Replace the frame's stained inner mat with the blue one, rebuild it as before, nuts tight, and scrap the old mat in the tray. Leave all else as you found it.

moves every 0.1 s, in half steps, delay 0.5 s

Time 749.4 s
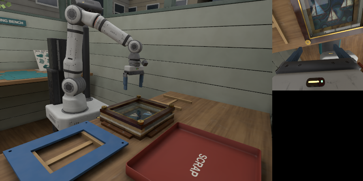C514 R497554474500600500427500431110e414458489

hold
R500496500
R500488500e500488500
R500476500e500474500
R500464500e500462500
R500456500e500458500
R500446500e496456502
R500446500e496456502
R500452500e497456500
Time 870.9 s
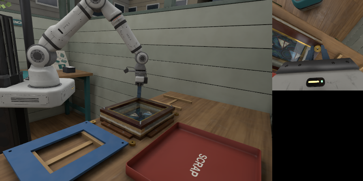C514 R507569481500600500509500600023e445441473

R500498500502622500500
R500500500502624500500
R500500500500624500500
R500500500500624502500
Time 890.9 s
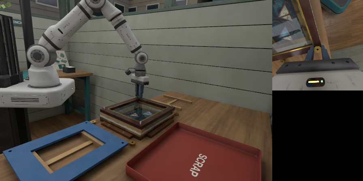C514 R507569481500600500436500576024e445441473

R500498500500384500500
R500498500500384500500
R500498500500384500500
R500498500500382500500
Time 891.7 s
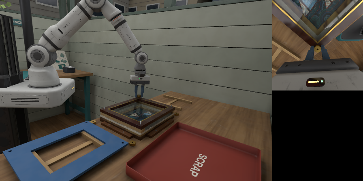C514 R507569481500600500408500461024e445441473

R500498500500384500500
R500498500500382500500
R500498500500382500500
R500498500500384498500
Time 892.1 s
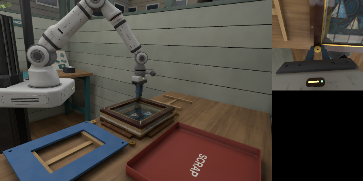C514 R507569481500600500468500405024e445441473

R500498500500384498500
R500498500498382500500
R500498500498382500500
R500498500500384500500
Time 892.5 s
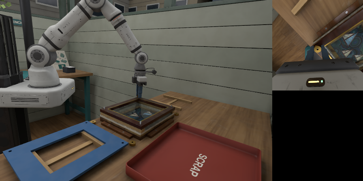C514 R507569481500600500541500409024e445441473

R500498500500384498500
R500496502500384498500
R500496500500384500500
R500498500500384500500
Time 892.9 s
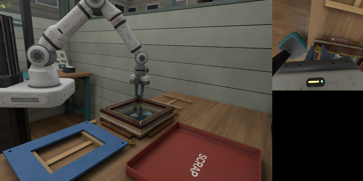C514 R507569481500600500595500470024e445441473

R500498500500382500500
R500498500500382498500
R500496500500408498500
R498496500500454500500
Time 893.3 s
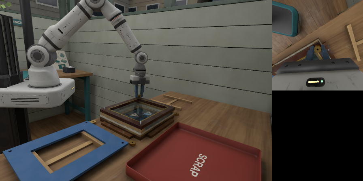C514 R507568481500600500586500551024e445441473

R498496500
hold
R500498500
hold
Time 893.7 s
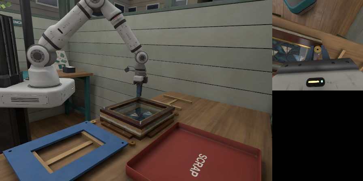C514 R507568481500600500514500599024e445440473

hold
R500486500500504500500
R502474504500514500500
R505478510500544500500
R509492517500574500500
R512502523500598500500
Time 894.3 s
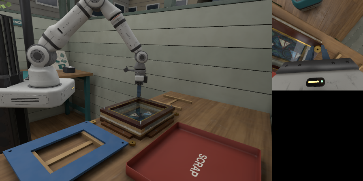C514 R507568481500600500509500600024e445440473

R514500525500610500500
R514498525500616500500
R514498527500618500500
R516500527500618500500
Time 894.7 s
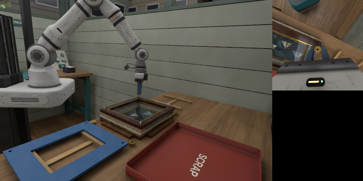C514 R507564482500600500523500597024e443439473

R514502525502616500500
R512504523502602500500
R509510519500584500500
R505540512500552500500
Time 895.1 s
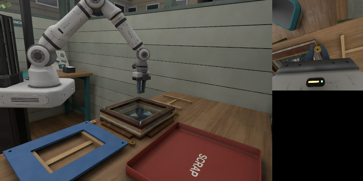C514 R510564487500600500589500545024e445441477

R502570504500524500500
R502582500
R500576500
R498556500
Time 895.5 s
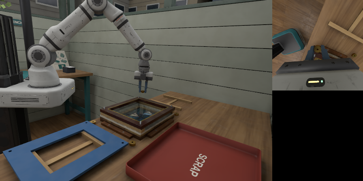C514 R513565492500600500595500469024e447443479

R500536500
R500516500
R500504500500500500512
hold
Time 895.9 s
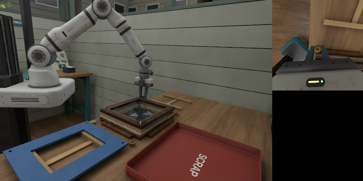C514 R514577494500600500588500453024e452450481

hold
hold
hold
hold
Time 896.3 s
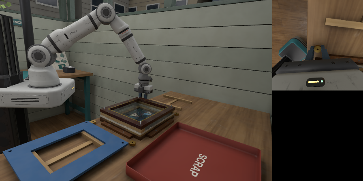C514 R514585494500600500589500454024e456455482

R498472500498508496500
R496444498495516492500
R492416497489520483500
R491410493484522479500
R483428489478518470500
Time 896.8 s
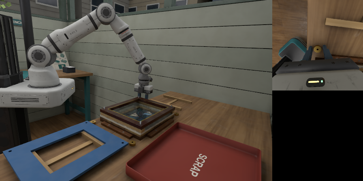C514 R514586494500600500589500454036e456455482

R477454482475512466500
R473472482473508464485
R473484480473504466500
R473492480473500466500
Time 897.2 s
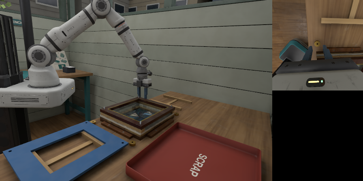C514 R513573493508599494582490444036e450447482

R473494480473500466500
R470496478469502461500
R458498467462502453500
R449500456456500444500
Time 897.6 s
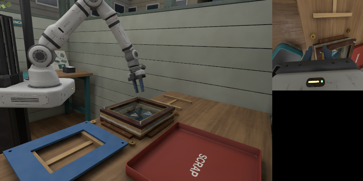C514 R508564489530592475571460442034e438437485

R438508443453500440500
R429520430451500438500
R430530424454500442500
R436536423462500451500
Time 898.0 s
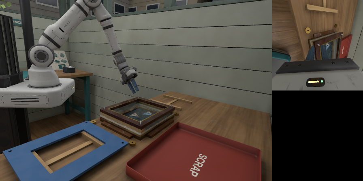C514 R500563483555569453554427457021e435437494

R449534434472500468500
R468528449483500481500
R484514473493502491500
hold
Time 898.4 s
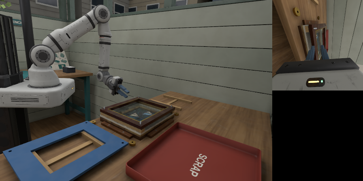C514 R488565472575528439521404483021e443452507

R498500498
hold
hold
hold
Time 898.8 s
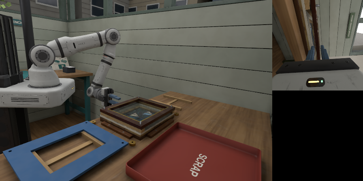C514 R479572460578501438500400499021e460484512

R511498491
R524498480
R530500476
R528500478
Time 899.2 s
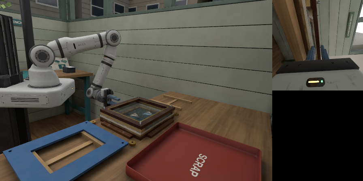C514 R479572460578501437500400500021e460484511

R523500482
R522498482
R513498489
hold
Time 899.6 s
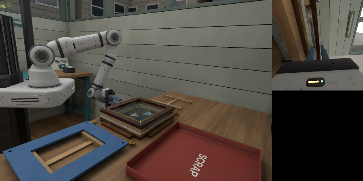C514 R482572457578501437500400500021e461483508

hold
hold
hold
R500500500500500498479
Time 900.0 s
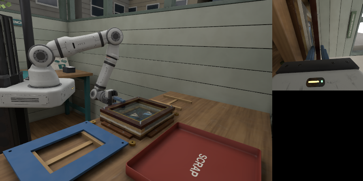C514 R487572453577501437500400500021e464482500

hold
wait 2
R500498500500500500500
hold
hold
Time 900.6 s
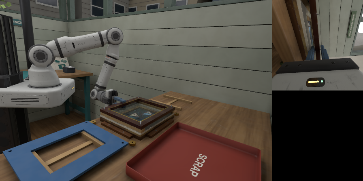C514 R487572453578500437500400500021e465482499

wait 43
R500490500498500498500
R500474500496500496500
R500456500
R498450500
R500458500
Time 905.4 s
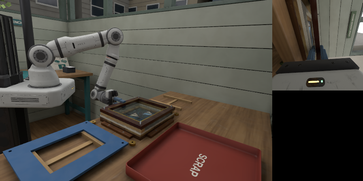C514 R487572453578500437500400500017e465482499

hold
R500492500
hold
hold
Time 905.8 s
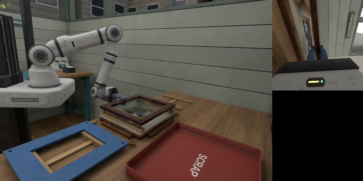C514 R487566453578500437500400500017e463478499

hold
hold
hold
hold
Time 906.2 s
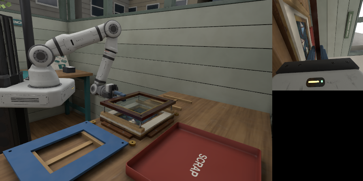C514 R487563453578500437500400500017e461472498

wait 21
R502480504
R505466510
R516468525
R529484544
R545492568
R554494584496498494500
R559494591
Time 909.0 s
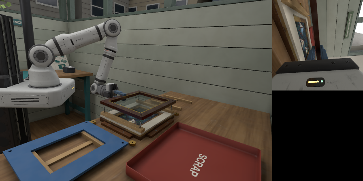C514 R488561453577500437500400500017e461471498

R561498591
R561498591
R559496593
R559494593
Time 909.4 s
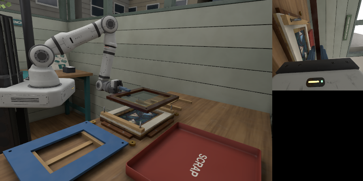C514 R496558467577499436499400500017e454465506

R559494591496498496500
R559496591
R559496591
R561494591
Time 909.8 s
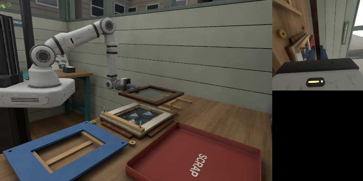C514 R507558483577499436499400501017e451466512

R559496591
R557496589496498494500
R554498582
R543510566
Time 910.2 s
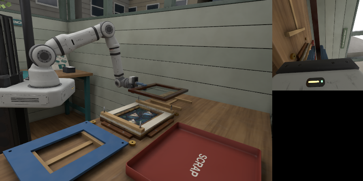C514 R522558505577499436499400501017e448473521

R531528545
R516552523498498498500
R507568511
R500568502498500498500
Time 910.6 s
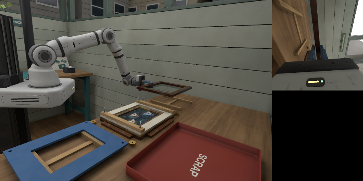C514 R534558524577498436498400502017e448483527

R498554500
R498528500
hold
hold
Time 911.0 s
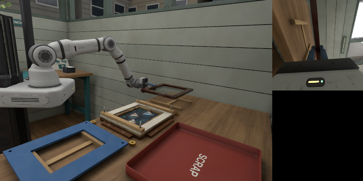C514 R538566530578498437499400501017e450492529

hold
R500496498
hold
hold
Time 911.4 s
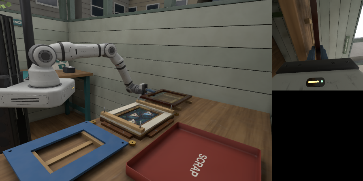C514 R538577531577499437499400501017e451503531

hold
R498500500
R498504500
R500508500
R500508500
R498508500
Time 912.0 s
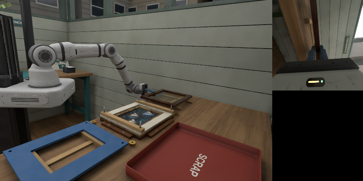C514 R539577530578499437499400501017e451503531

R498508500
R498510500
R500500500500500500500
R500500500504500504500
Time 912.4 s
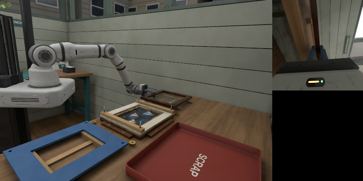C514 R539578530578499437499400501017e451504531

hold
hold
hold
hold
